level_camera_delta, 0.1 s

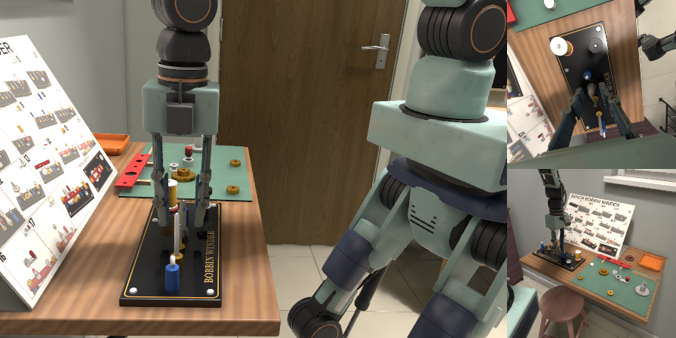R -84 277 549, 0 100 0, 100 0 7, 36. Base. Camera 1137, 3 35 94, 100 -7 0

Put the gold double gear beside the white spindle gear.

R500494500500500500500 B500500500
